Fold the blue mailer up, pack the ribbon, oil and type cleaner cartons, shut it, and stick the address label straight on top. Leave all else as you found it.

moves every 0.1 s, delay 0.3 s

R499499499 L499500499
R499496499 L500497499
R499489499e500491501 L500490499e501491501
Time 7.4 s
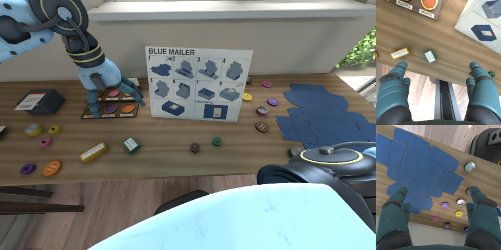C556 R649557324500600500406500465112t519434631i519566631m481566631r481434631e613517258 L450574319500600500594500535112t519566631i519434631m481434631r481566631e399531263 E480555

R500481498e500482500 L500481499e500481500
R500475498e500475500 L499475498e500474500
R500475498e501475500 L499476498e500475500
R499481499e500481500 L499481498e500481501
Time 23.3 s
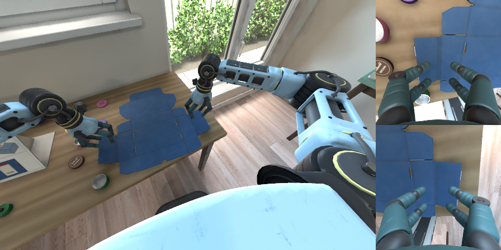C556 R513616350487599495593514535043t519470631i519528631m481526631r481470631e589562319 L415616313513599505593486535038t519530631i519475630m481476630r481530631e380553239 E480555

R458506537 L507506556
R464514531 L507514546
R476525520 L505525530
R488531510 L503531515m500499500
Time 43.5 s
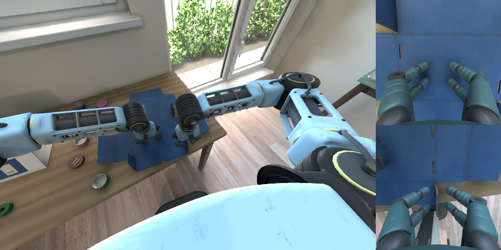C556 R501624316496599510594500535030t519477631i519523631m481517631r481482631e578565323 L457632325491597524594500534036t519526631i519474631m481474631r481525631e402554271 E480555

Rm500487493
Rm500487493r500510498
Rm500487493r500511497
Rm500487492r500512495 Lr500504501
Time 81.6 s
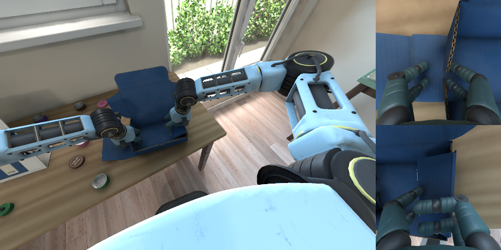C556 R490623336481597514593514533000t519464631i519479585m481479584r481455626e575553325 L437633319492597524594499533036t519526631i519474631m481475630r481522631e388554257 E480555

Rr500511500 Lm500488503r500523503
Rr500514499
R500501501r500514498 Lm500487502r500524502
R501501502r500513497 Lm500486502r500525502
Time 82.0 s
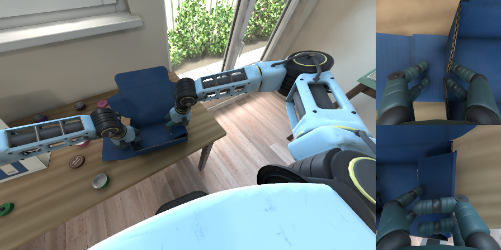C556 R490623336481597514593514533000t519464631i519479585m481479584r481460627e575553325 L437633319492597524594500533036t519526631i519474631m481475631r481522631e388554258 E480555

Rr500507498
Rr500500499 Lr500526502
Rr500493501 Lm500485502
Rr500488501 Lr500527501
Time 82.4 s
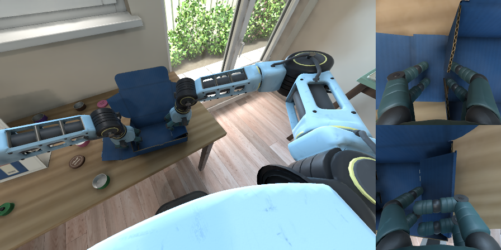C556 R491623336481597514593514533000t519464631i519479585m481479584r481471626e575553325 L437633319492597523594500533036t519526631i519474631m481476631r481523631e389554258 E480555

Rr500487501 Lm500484502
Rr500488500 Lr500528501
Rr500492501 Lr500529501
Rr500499501 Lm500483502
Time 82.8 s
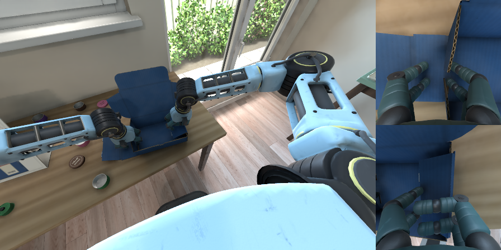C556 R491623336481597514593514533000t519464631i519479585m481479584r481464626e576553325 L437633319492597523594500533036t519526631i519474631m481476631r481523631e388554257 E480555

Rr500505501 Lm500483503r500530501
R504503502498500505500r500508500 Lm500482503
R511507505495500512500r500510500 Lr500531501
R517510507493501518500r500513499 Lm500481503
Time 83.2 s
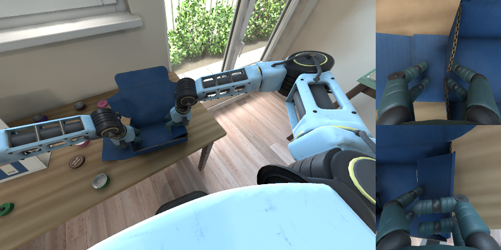C556 R491623336481597514593514533000t519464631i519479585m481479584r481457627e576553325 L437633319491597523594500533036t519526631i519474631m481476630r481523630e389554258 E480555

R520511508492501521500r500515498 Lr500531501
R517511507493501521500 Lm500480503
R512510505493501522500t500502501m500500501 Lm500479503r500532501
R508509504493501522500t499506501
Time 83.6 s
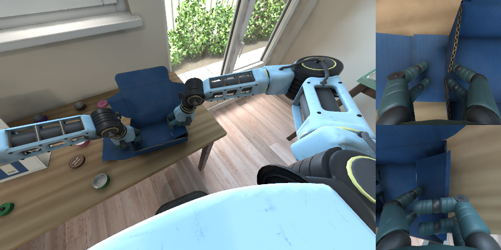C556 R494625338464593508589532531000t519463631i519479585m481479584r481461627e587556321 L437633319491597523594500533036t519526631i519474631m481476631r481524630e389554258 E480555

R505508503492500522500t499509500r500515499
R503508503492500522500t500512499 Lm500479502
R502508502493500522500t500513498
R502511502494501518500 Lm500478502
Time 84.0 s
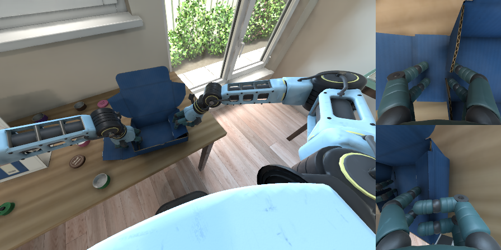C555 R496627338444583501580554527002t518461632i519479585m481479584r481460627e598561314 L437633319491597524594500533036t519526631i519474631m481476631r481526631e389554258 E480555

R502514503496501513500
R503515503r500501499
R503514503499500503500m500502504r500503498
R504513503m500504508r500504498
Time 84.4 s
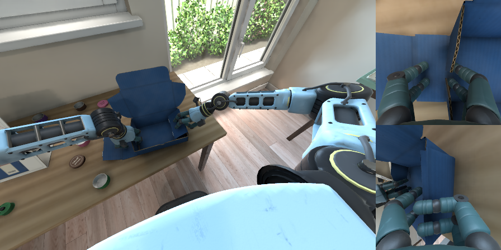C555 R495629338426567495564573522000t518464632i519479585m481478583r481463628e601566311 L437633319491597524594500533036t519526631i519474631m481474631r481526631e389554258 E480555

Rm500504508r500507498
Rr500510499
Rr500513499 Lm500482501
Rm500504508
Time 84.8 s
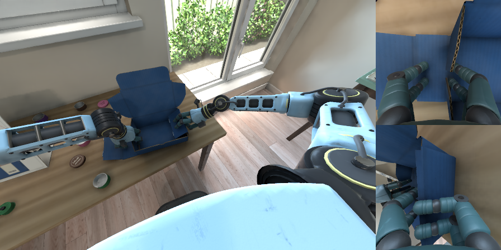C555 R495630339423563494561576521000t518463631i519479585m481476580r481461626e601567311 L437633320491597524594500533036t519526631i519474631m481473631r481527631e389554259 E480555

Rt500503500m500504505r500496500
Rt500480499r500486499 Lm500485501r500528500
Rt500474497r500485499 Lm500487502
Rt500473495m500505505r500487499 Lm500488502
R501504501t500485496m500504506r500492500 Lm500489502r500528501
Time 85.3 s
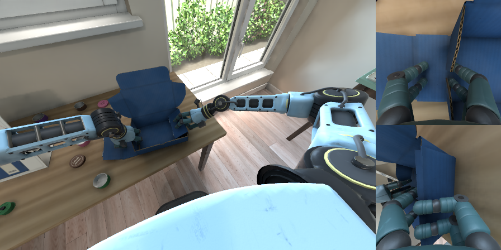C555 R495630339423563494561576521005t518458631i519479585m481475579r481457626e601567311 L437633320491597524594500533036t519526631i519474631m481470631r481527631e389554259 E480555

Rt500504501m500505507r500494500 Lm500491502r500529501
Rt500513503m500503505r500500502 Lm500492502
Rt500513503m500502505r500508503 Lm500493502
Rt500508502m500499503 Lm500494502
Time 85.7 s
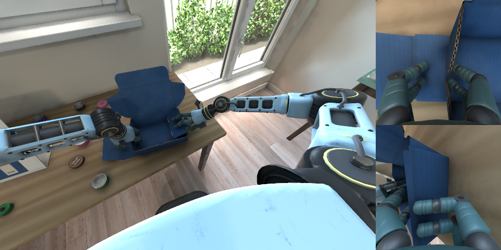C556 R495632338423563494561576521029t518434628i519479585m481480584r481441625e600568310 L437632319491597523594501534036t519526631i519474631m481468632r481526631e388554258 E480555

Rt500510502m500496501r500507502 Lm500495502
Rt500512502m500495499 Lm500496501
Rt500514502m500495499 Lm500497501
Rt500514502m500495498 Lm500498501
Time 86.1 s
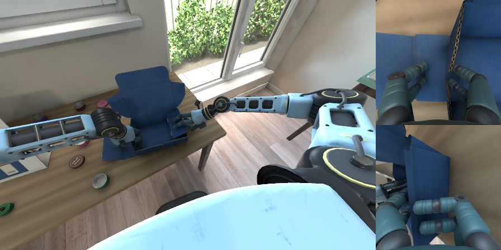C556 R495632338423563494561577521017t518446631i519479585m481481586r481444627e600568310 L437632319491597523594501534036t519526631i519474631m481469632r481526631e389554258 E480555

Lm500499501
Rt500498499m500503502 Lm500500501
Rt500495498m500505503r500503501 Lm500501501
R501505501501501494500t500494497m500505501 Lm500501501
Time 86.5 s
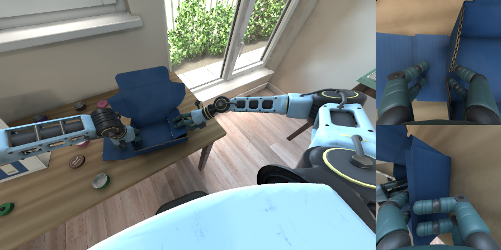C556 R495632338422563494560577522013t518450632i519479585m481476583r481447628e601568310 L437632319491597523594501534036t519526631i519474631m481469632r481526631e389554258 E480555

R503506502503501488500t500496498m500505502r500504501 Lm500502501
R504506502506500482500t500499500m500504503e492483511 Lm500503500
R505507503507500480500t500503502m500500502e488484513 Lm500504500
R505508503507500478500t500508504m500498501e486485514 Lm500505500r500527501
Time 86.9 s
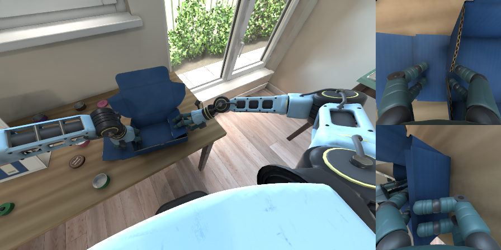C556 R495632338424565495562575522018t518445630i519479585m481480583r481445628e600567311 L436632319491597523594501533036t519526631i519474631m481470632r481527631e388554258 E480555

R506508503507501478500t500514504m500497499e484486514
R506507503507501477500t499521504m500495499e481488515 Lm500506500
R506508503507501476500t499526503m500495499 Lr500526501
R506508503507501475500t499528503m500495499 Lm500507500
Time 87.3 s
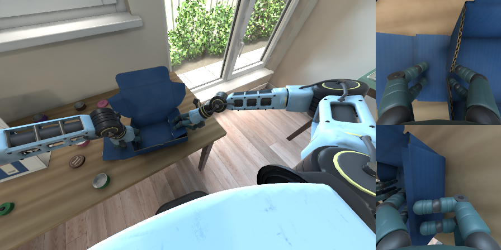C555 R497632339439579500576559527023t518440630i519479585m481481585r481438626e597561315 L436632319491597524594501533036t519526631i519474631m481470632r481527631e388554258 E480555

R506509503507501473500m500495499 Lm500508500r500525501
R506509503507501472500
R506510503507502471500m500498497 Lm500509499
R506511503507502470500m500496492 Lm500509499r500524501
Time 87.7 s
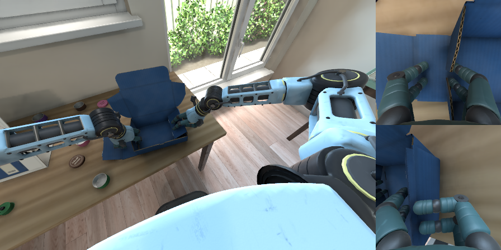C555 R500630340458590508587538532025t518437629i519479585m481481588r481434625e593557318 L436632320491597524594501533036t519526631i519474631m481471632r481528631e388554258 E480555

R507511504508503469500m500496490 Lm500510499
R508512504508503468500m500495489 Lr500523501
R508514504508503468500 Lm500510499r500522501
R509515504508503467500 Lr500521501
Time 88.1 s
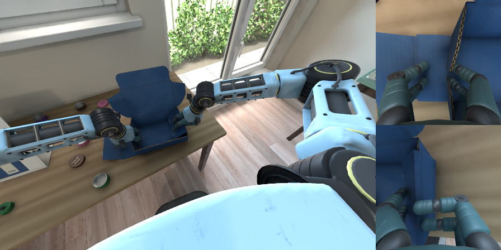C555 R501627341478596515593516534026t518437629i519479585m481484592r481432625e586554323 L436632320491597524594500533036t519526631i519474631m481472632r481529632e389554259 E480555

R510516505508503467500 Lm500510498r500520501
R510518505507503470500 Lr500519501
Lr500518501
Lr500517501
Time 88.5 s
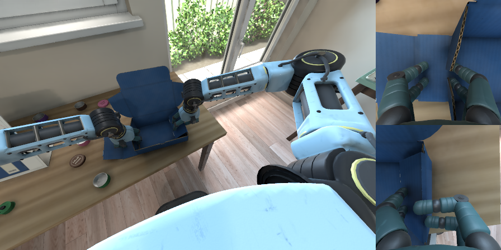C555 R502624342496597522594496534026t518437629i519479585m481486593r481431625e576550327 L436632320491597525594500533036t519526631i519474631m481473632r481530632e389554259 E480555

Lm500501500r500516502
Lm500499500r500515502
Lm500496501r500512502
R512526506 Lm500495501r500508502
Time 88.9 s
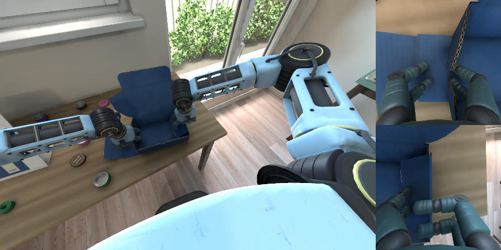C555 R502623342507597525593485533019t518444630i519479585m481479581r481438625e572549328 L438632321493597525594498534036t519526631i519474631m481482630r481532631e390555259 E480555

Lm500494502r500505502
Lt500498500i500502500m500496501r500504500
Lt500495499i500508499m500501500r500493499
Lt500492498i500512497m500506498r500486497
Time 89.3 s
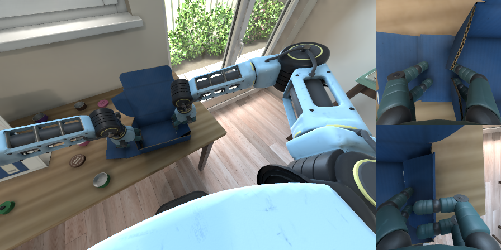C555 R502623342508596526593484532016t518447631i519479585m481479580r481442625e571549328 L438632320493597525594498533036t519526631i519474631m481481630r481537632e389555259 E480555

Li500511497r500484498
Lt500498500i500504499m500502500r500487499
Li500499501m500503501r500490500
Lt500502501i500496502m500500502r500492501
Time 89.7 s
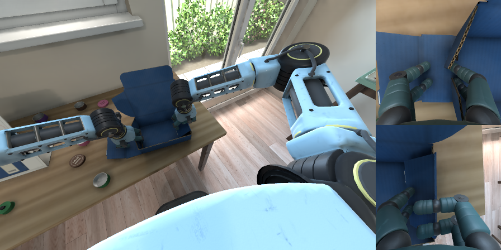C555 R502623342508596526593483532014t518448631i519479585m481479580r481443626e571549328 L438633320493597525594498534022t519520630i519482629m481483629r481537631e389555259 E480555

Lt500507501i500490502m500488503r500490501
Lm500484503r500486501
Lm500482503r500484500
Lm500483503r500482500
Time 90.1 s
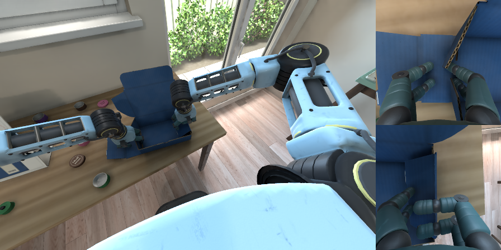C555 R502623342509596526593483532013t518449631i519479585m481479580r481443626e570549328 L438633320493597525594498534024t519521630i519481630m481486629r481537631e389555259 E480555

Lm500485502r500480498
Lm500487502r500478498
Lm500489502r500477497
Lr500475496
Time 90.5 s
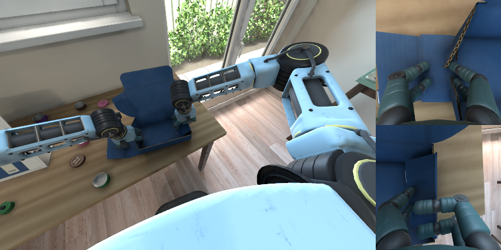C555 R502623342509596526593483532013t518450631i519479585m481479580r481444626e570549328 L438632320493597525594498534035t519526631i519475631m481474630r481536632e389555259 E480555

Lm500495502r500474496
Lm500496502r500477495
Lt500502500i500497500m500494502r500482496
R507516504501501492500 L497509502t500514500i500485500m500481501r500495499
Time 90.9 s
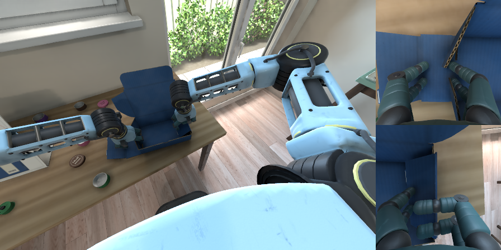C555 R502623342509596526593482532013t518450631i519479585m481479580r481444626e570549328 L438632320493597525594499534035t519526631i519475631m481470630r481528631e389555259 E480555

R502503501500500498500 L497505502t500526500i500473500m500466498r500511502
R501489500499500502500e507492498 L497501502t500535500i500465500m500450493r500529503
R503477499497501505500e516487495 L497496502t500528499i500474500m500451490r500533502
R508470500496501508500t500512501 L497486500t500516499i500482499m500453488r500538499
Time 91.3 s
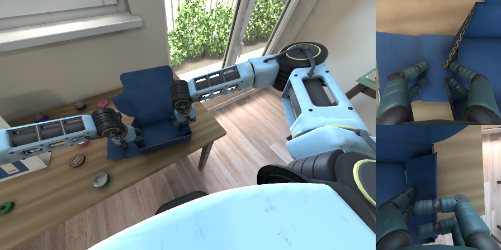C555 R501623341508596526593483532012t518451631i519479585m481479580r481444626e571549328 L438632320492597524594499534050t519534631i519468631m481469631r481528631e389554259 E480555

R515472501494501511500t500506500 L499476499i500491499m500461484r500543491
R524482504494501512500 L501464498m500496499r500519494
R533493508494501514500 L502460498m500513507r500504498
R536505511495500514500 L505461500m500518509r500495501
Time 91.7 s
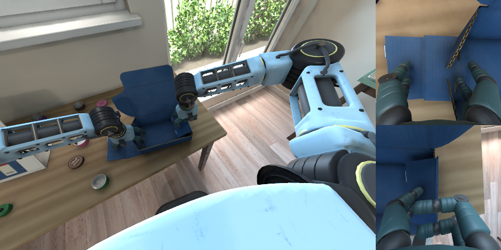C556 R504614339497598521594496533000t517466633i519479585m481479580r481450629e580545322 L437628318491597524594500534112t519566631i519436631m481418623r481564633e389552255 E480555

R535514511495500514500 L509463502499500499500m500513506e504483503
R526523508496500512500 L519472505498500499500m500507503e511484513
R516531505497500510500 L530483507497500498500
R507536502497500508500 L539494509496501497500
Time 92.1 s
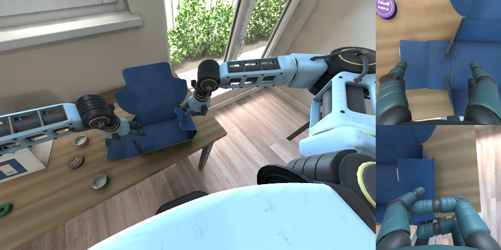C556 R514614342481597514594514532000t517467633i519479585m481479580r481450629e597550313 L438614319491597524594500533112t519566631i519434631m481431630r481567631e388547254 E480555

R502540500498500505500 L543499511496501497500
R500539499 L544501512496501497500
R500539498501500497500 L544501512496501497500
R501540498 L541504512496500497500
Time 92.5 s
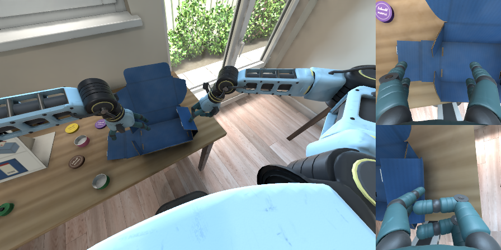C556 R517622345466594509590530531000t517467633i519479585m481479580r481431625e604554308 L450610322494598520594499533112t519566631i519434631m481434631r481566631e394544264 E480555

R501541498 L537508511497500497500
R501539499 L527515509498500497500
L517520506499501498500
R500500502500500500500 L493497500500500501500
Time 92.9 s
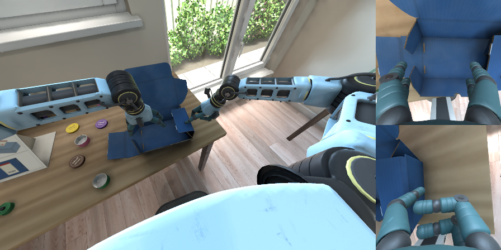C555 R516627345459591507588538529000t517467633i519479585m481479580r481415619e604557309 L463610326497599516595498533112t519566631i519434631m481434631r481566631e405546274 E480555

R501497501
hold
hold
hold
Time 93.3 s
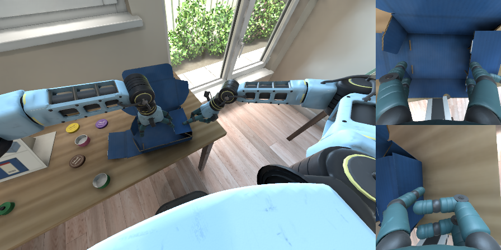C556 R516628345453588504585544527000t517467633i519479585m481478580r481416620e606557306 L467613327498599515595497532112t519566631i519434631m481434631r481566631e406546274 E480555

hold
L483500500502500501500
L467499499504500502500
L454498498505500502500
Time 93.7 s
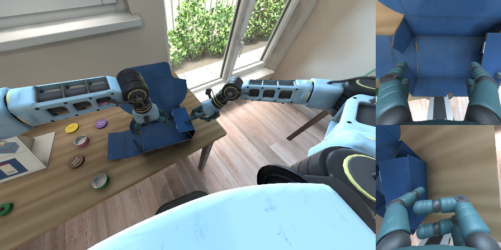C556 R516626345452588505585545528000t517467633i519479585m481478580r481425623e606557306 L465611326497599515595498533112t519566631i519434631m481434631r481566631e406546274 E480555

L452499497505500503500
L453501498505500503500
L458505498504500503500
L470514499503500502500
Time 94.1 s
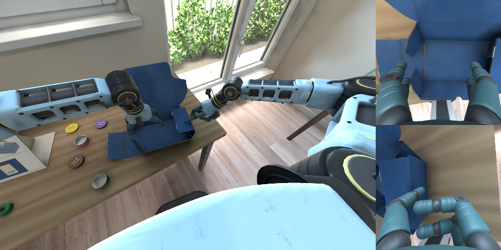C556 R516626345452588505585545528000t517467633i519479585m481478580r481425623e606557306 L454610326495598520595498533112t519566631i519434631m481434631r481566631e397545267 E480555

L482522499
L492528500
L498528500
L500527500e502509504
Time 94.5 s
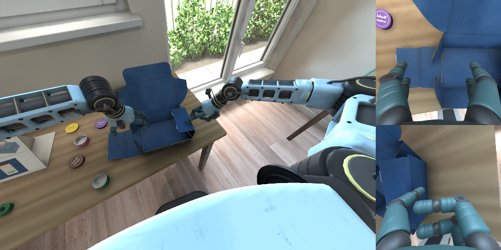C556 R516626345452588505585545528000t517467633i519479585m481478580r481425623e606557306 L441613325493597524595499532112t519566631i519434631m481434631r481566631e391547260 E480555

L501524500e503505504
L500518500e502504503
L500511500
L500505500
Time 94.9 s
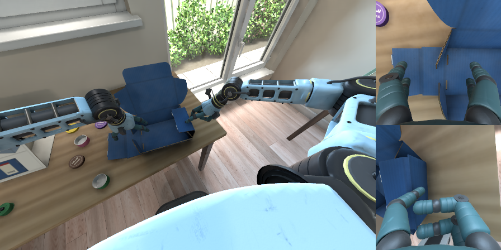C556 R516626345452588505585545528000t517467633i519479585m481478580r481425623e606557306 L440623325492597524595500532112t519566631i519434631m481434631r481566631e391551261 E480555

hold
hold
L500500501
hold
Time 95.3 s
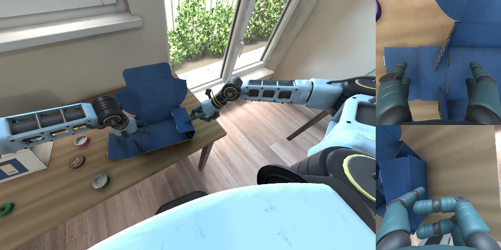C556 R516626345452588505585545528000t517467633i519479585m481478580r481426623e606557306 L440627325492597524595500532112t519566631i519434631m481434631r481566631e391552261 E480555

Lt500494500i500501499m500500499r500500499
Lt500488502i500505501r500496501
Lt500472505i500516505r500490503
Lt500472503i500516504m500502500r500488503
Lt500472500i500516503m500503500
Lt500472496i500516502m500504500r500493501
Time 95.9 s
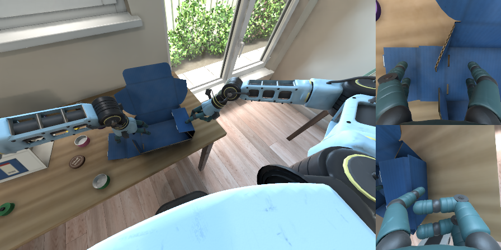C556 R516626345452588505585545528000t517467633i519479585m481478580r481425623e606557306 L440626325492597524595500532105t519558632i519436631m481434631r481564631e391552261 E480555

Lt500476496i500516501m500504500r500494500
Lt500480496i500516500m500505500r500494500
Lt500488498i500516500m500505501r500494500
Li500516499r500494500
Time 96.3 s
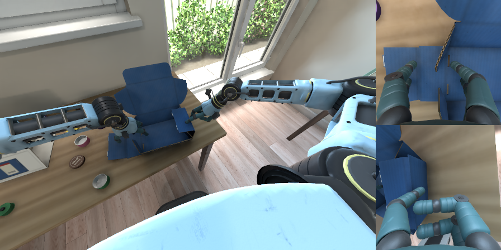C556 R516626345452588505585545528000t517467633i519479585m481478580r481425623e606557306 L440626325492597524595500532049t519521633i519456635m481437631r481553634e391552261 E480555

Li500516498r500494500
Li500516497m500501500r500494499
Li500515496r500495499
Li500515496r500495499
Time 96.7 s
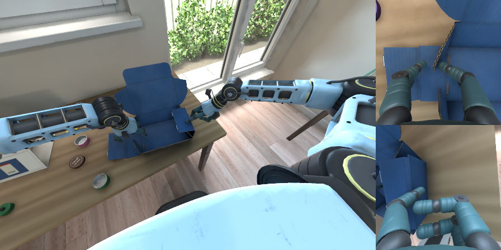C556 R516626345452588505585545528000t517467633i519479585m481478580r481425623e606557306 L440626325492597524595499532013t519506630i519476635m481443631r481546634e391552261 E480555

Li500515495r500495499
Li500514494r500495499
Lt499498499i500514494r500495499
L499501501t499495498i500514494r500496499
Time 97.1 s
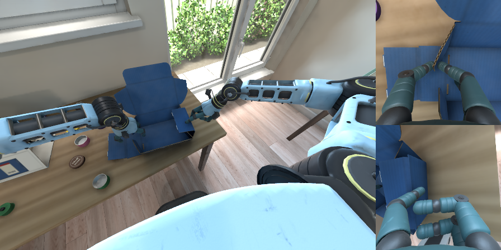C556 R516626345452588505585545528000t517467633i519479585m481478580r481426623e606557307 L440626325492597524595500532001t519507631i519490632m481443631r481540633e391552261 E480555

Lt500493496i500514493
Lt500491495
Lt501489495
hold
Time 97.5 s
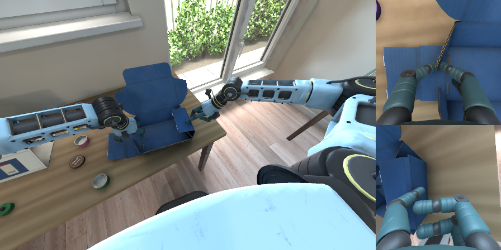C556 R516626345452588505585545528000t517467633i519479585m481478580r481426623e606557307 L440626325492597525595499532000t518508631i519492631m481443631r481535632e391552261 E480555

hold
hold
L502502499
L504504498
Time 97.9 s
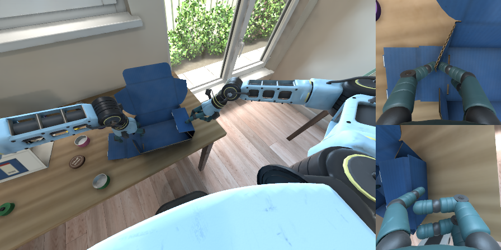C556 R516626345452588505585545528000t517467633i519479585m481478580r481425623e606557307 L440627325492597524595499532000t519506630i519491632m481443631r481535632e391552261 E480555

L507506496
L510508495
L511509495
L511510496500501500500
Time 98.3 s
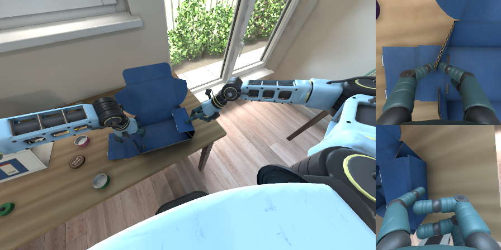C556 R516626345452588505585545528000t517467633i519479585m481478580r481426623e606557307 L441627325492597525595500532000t519506630i519491631m481443631r481534632e392552262 E480555

L509511497
L507511498
L505509499499500500500
L503507500
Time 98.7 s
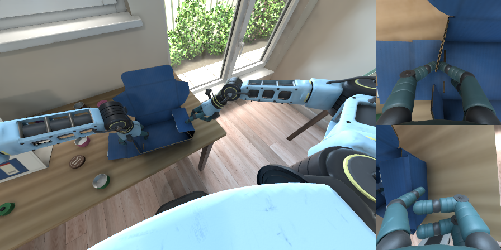C556 R515626345452588505585545528000t517467633i519479585m481478580r481426623e606557307 L445630323492596526595500532000t519505630i519491631m481443631r481534632e393554263 E480555

hold
hold
hold
L500505500501500500500
